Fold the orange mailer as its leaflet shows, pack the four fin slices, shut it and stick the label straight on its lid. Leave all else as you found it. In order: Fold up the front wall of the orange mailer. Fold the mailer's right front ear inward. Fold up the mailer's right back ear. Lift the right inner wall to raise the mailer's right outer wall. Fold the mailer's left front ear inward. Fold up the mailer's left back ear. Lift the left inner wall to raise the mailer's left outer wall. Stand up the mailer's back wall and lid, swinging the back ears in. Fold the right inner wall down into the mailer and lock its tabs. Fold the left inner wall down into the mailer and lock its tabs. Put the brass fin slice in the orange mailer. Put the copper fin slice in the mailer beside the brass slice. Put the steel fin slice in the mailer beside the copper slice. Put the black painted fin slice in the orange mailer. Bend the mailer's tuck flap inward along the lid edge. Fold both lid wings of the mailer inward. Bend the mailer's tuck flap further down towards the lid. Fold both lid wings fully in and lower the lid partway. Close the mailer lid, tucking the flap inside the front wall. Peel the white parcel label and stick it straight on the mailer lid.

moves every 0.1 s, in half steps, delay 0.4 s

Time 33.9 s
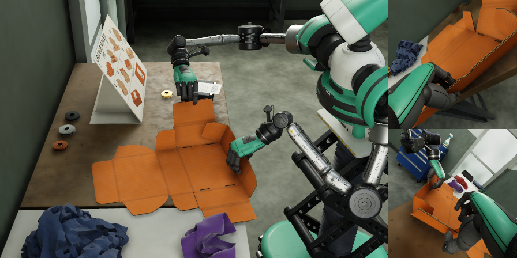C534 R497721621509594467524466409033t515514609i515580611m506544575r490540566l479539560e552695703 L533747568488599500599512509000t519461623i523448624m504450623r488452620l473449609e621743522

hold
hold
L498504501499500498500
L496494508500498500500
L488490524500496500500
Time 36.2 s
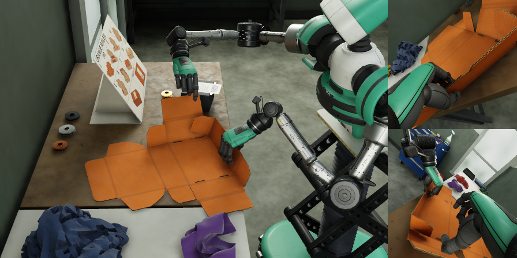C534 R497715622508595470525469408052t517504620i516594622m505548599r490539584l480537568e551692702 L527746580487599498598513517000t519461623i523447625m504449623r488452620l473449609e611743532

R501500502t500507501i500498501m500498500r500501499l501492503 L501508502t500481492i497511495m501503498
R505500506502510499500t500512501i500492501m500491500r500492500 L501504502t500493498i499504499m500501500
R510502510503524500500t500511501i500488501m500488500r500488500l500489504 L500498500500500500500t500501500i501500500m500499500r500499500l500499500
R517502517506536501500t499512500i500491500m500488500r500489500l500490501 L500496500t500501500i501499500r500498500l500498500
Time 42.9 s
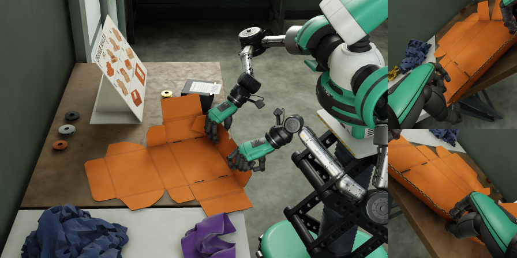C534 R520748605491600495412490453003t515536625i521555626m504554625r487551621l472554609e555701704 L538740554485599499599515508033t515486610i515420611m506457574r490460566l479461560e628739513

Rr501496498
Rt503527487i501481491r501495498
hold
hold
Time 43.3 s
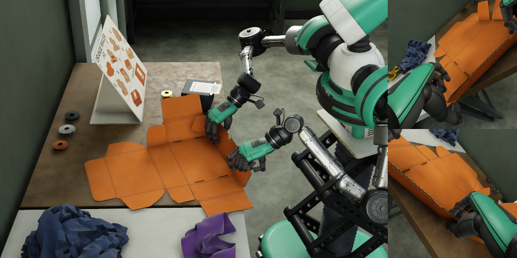C534 R520748605491599495412490453000t516539624i520554626m504552624r487549622l472551609e555701704 L538741554485599499599515508034t515487610i515420611m506457574r490460566l478461560e628739513

hold
R500508500 L496514498
R502516499 L489528495
R502518499 L486532495
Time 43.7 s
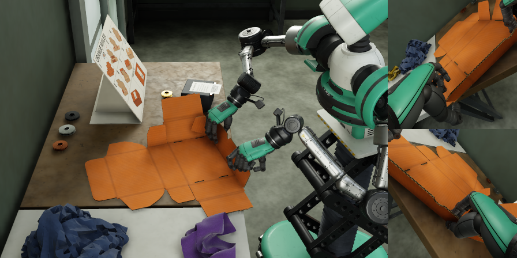C534 R520748605491599495412490453000t516540624i520553625m505552624r487548622l472550609e555701704 L538741554485599499599515508034t515487610i515420611m506457574r490460566l478461560e628739513

L484528495500502500500
L470510492500512500500
L456490490500524500500
L451480494500534500500
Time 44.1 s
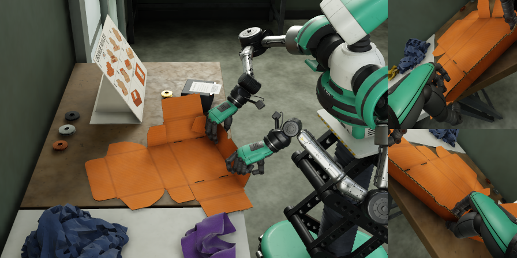C534 R520748605490599495412489453000t516540624i520553625m505552623r488548621l472550609e555701704 L536744554485599499599515508034t515487610i515419611m506457574r490460566l478461560e629740513

Rt501527487i500483493m499496499r501496498 L457482502500540500500
L458484511501544502500t500499500
L461484518503544500500
Ri503481491 L464486526502544499500t500499499
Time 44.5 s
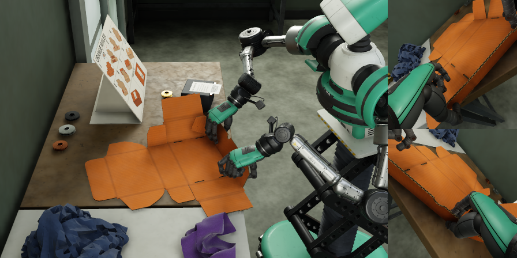C534 R520748605490599495412489453000t516540624i520553625m505551623r488548621l472550609e555701704 L530745553486599500599514496034t515487610i515419611m506457574r490460566l478461560e627739512

L468488534500544500500t500499499
L471492538500544500500
Ri500482492m501497499 L475494541501544502500
L482496543501544502500
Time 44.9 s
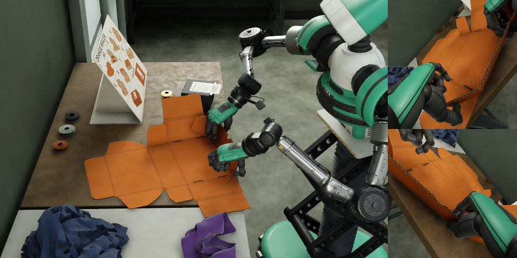C534 R520748605490599495412489453000t515540623i517553625m504552624r488548621l472550609e555701704 L522742556487599505593514465034t515487610i515419611m506457574r490460566l478461560e619734509

L487498547500544500500
L495500551502544499500
L502504550502544499500
L511508549500544500500t501499500
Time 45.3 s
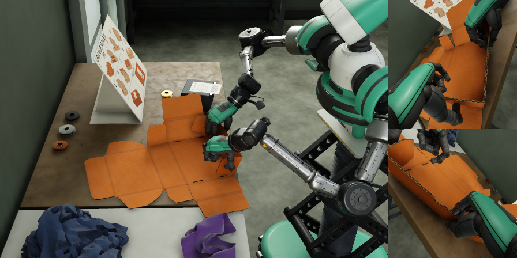C534 R520748605490599495412489453000t516540624i520553625m504551624r488548621l472550609e555701704 L517740564488599508576514437034t515487609i515419611m506457574r490460566l478461560e610731511

L516508545500542500500
L521512542500532500500
L520512535500520500500
L501502504500500500500
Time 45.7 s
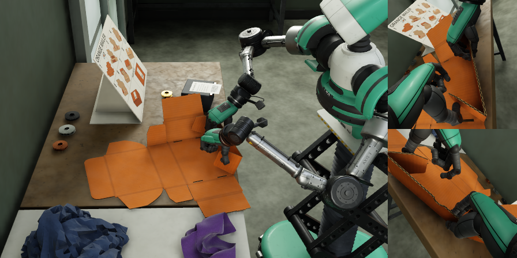C534 R520748605490599495412489453000t516540624i520553625m504552624r488548621l472550609e555701704 L517741575492599512552514416034t515487609i515419611m506457574r490460566l478461560e602729515

L479490471502482499500
L472488451502468499500
L479492448500460500500
L488496449500456500500t500501500
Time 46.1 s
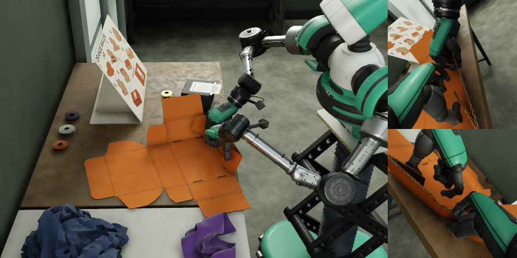C534 R520748605490599495412489453000t516540624i520553625m504552624r488548621l472550609e555701704 L521743583494599512534514407033t515486609i515419611m506457574r490460566l478461560e599729518

Rt500526487m500496498 L496498451500456500500
L502498452500456500500
L507502452500458500500
L511504457500462500500
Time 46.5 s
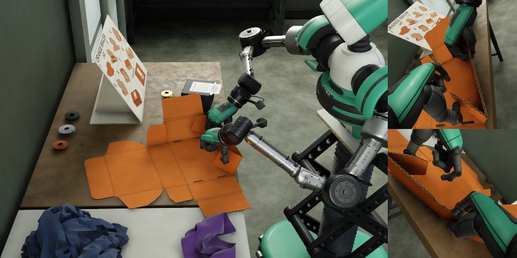C534 R520748605490599495412489453000t516540624i520553625m504552624r488548621l472550609e555701704 L516740574491599511555514418033t516486609i515419611m506457574r490460566l478461560e601729516

L513500463500470500500
L509480476499482498500
L504458482500492500500
L490442473504502505500
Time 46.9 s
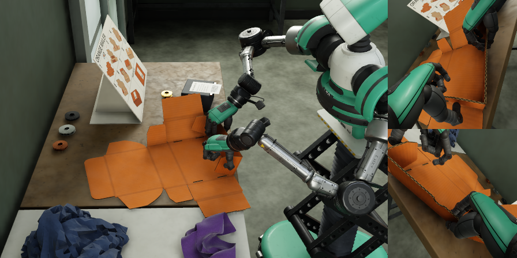C534 R520748605490599495412489453000t516540623i520553625m504551624r488548621l472550609e555701704 L517740563488599509578515439034t516487609i515419611m506457574r490460566l478461560e609730511

L474442454507510510500
L450466435513520518500
L435496424518528521500
L425514421519532523500
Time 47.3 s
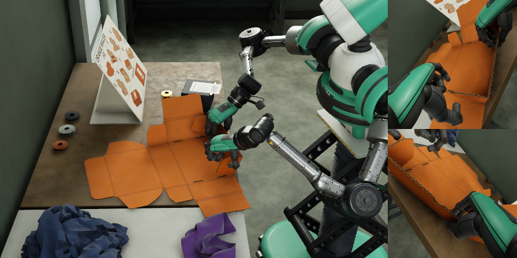C534 R520748605490599495412489453000t516540623i520553625m504551624r488548621l472550609e555701704 L519734558487599508584516449034t516487609i515419611m506457574r490460566l478461560e612730508

L425524424517530523500
L429542440513522518500
L438560456508512511500
L456560473
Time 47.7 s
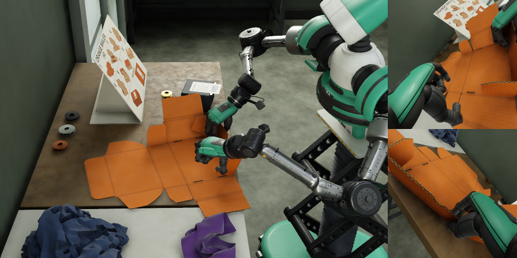C534 R520748605490599495412489453000t516540623i519553625m504551624r488548621l472550609e555701704 L507729545477595521572531438034t516487609i515419611m506457574r490460566l478461560e610726506

Rt499526488m500497499 L471548487
L486528495
L494512499
hold
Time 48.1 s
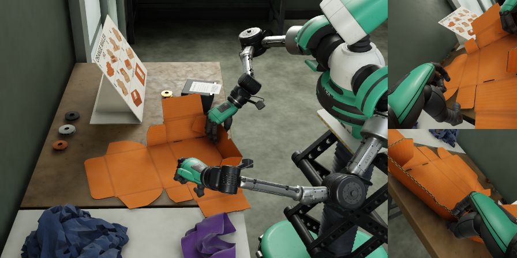C534 R520748605490599495412489453000t516540623i520553625m504551624r488548621l472550609e555701704 L493737534471590534559544433034t516487609i515419611m506457574r490460566l478461560e600724511

hold
hold
L499500498
L498500497
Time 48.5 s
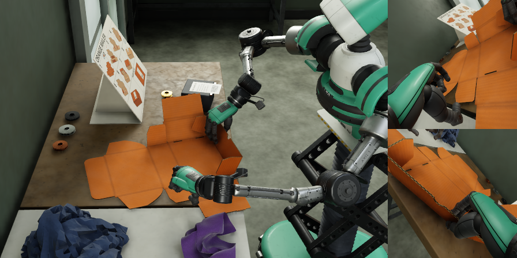C534 R520748605490599495412489453000t516540623i519553625m504551624r488548621l472550609e555701704 L490742533471590533559544433034t516487609i515419611m506457574r490460566l478461560e597723513

hold
hold
hold
R501502502499500496500e500490503 L494506502500502500500
R501488502 L492512503
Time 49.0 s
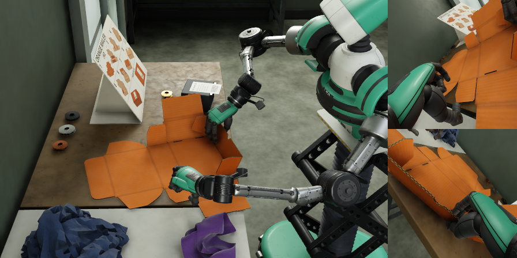C534 R520748605490599495412489453000t516540623i519553625m504551624r488548621l472550609e555701704 L490742533471590533559544433034t516487609i515419611m506457574r490460566l478461560e597723513

R500474500498500497500 L492516506500502500500
R500462500496500498500 L494516509500502500500
R500458500496500498500 L494516509500502500500
R500460500496500498500 L495516506500502500500
R500464500 L495514506500502500500
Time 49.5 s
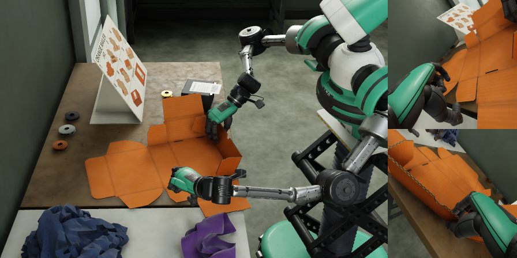C534 R520748605492600494412490453000t516540623i519553626m504552624r488548621l472550609e555700705 L489743533471590533559544432034t516487609i515419611m506457574r490460566l478461560e596723514

R498468501497500500500t498525488i500481491 L493510508
R500482500 L493506515
R500492500 L492500526
R500498500499500498500 L491500531
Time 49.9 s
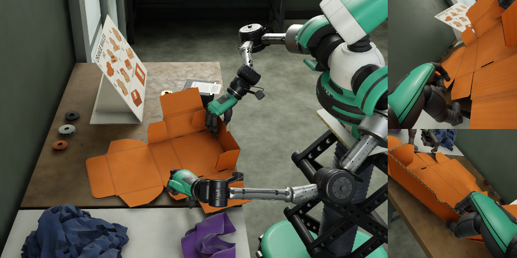C534 R520740605493599492412490454000t516540623i520553626m504552624r488548621l472550609e555697706 L488747535471590533558544431034t516487609i515419611m506457574r490460566l478461560e595723516

R500502500 L491500529
R500514500500500500500 L493498518
R502528499503500500500 L498496507499500498500
R502536499504500502500 L500496503498500497500
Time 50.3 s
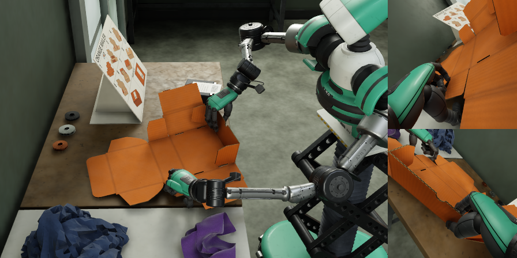C534 R520736605493599491412489454000t516540623i520553626m504552624r488548621l472550609e555696706 L486748538472590534557544431034t516487609i515419611m506457574r490460566l478461560e593723518

R500538500 L500496503496500498500
R500536500503500500500 L500494503
R503536500503500500500 L500494503499500498500
R502534499504500502500 L500496503498500497500
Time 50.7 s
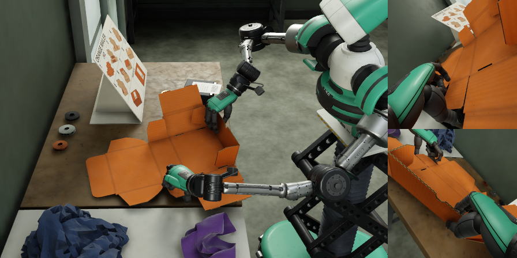C534 R519738605493599491412490454000t516540623i520553626m504552624r488548621l472550609e555697706 L485748542472590533557543431034t516487609i515419611m506457574r490460566l478461560e592723519

R502532499e497506492 L499494506495500496500
R500522500 L495482514490500493500t499499500
R500518503 L489468525484500485500
L481462541480500483500
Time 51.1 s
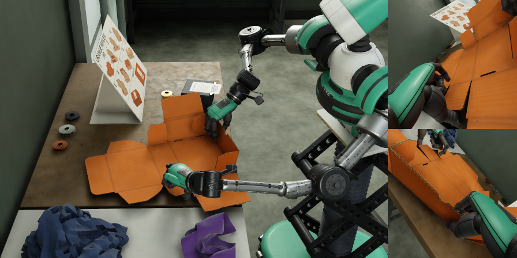C534 R520746605492599493412490454000t516540623i520553626m504552624r488548621l472550609e555700705 L485747543473591532558541430034t516487609i515419611m506457574r490460566l478461560e592722519

L476468552481500484500
Rt503527486i500483492m501495497r500498499 L475480561489500488500
L474492566t500499500
L477510567
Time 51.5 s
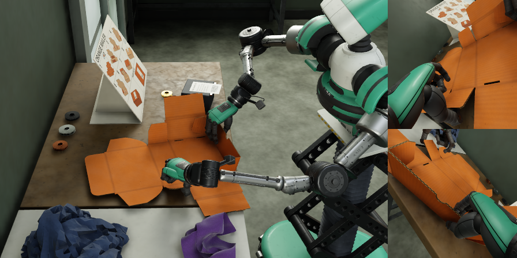C534 R520748605490599494412489453000t516540623i520553625m504551624r488547621l472550609e555700704 L485743546479595525560533427034t515487610i515419611m506457574r490460566l478461560e589719519

L476526562t501499500
L481536549
L487534529t501500499
R500516503503502498500 L499508498
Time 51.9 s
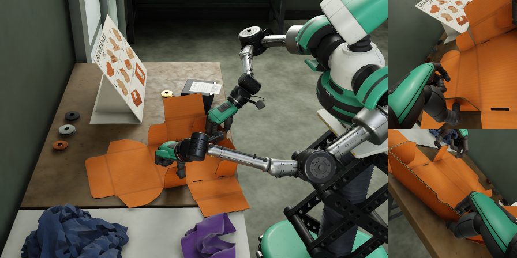C534 R520748605490599494412489453000t516540623i517553625m505551623r487547621l472550609e555700704 L481739557487598516562521425034t515487610i515419611m506457574r490460566l478461560e581713525

L509476469
L517464443t501500500
L521468430
L521480427t500500501
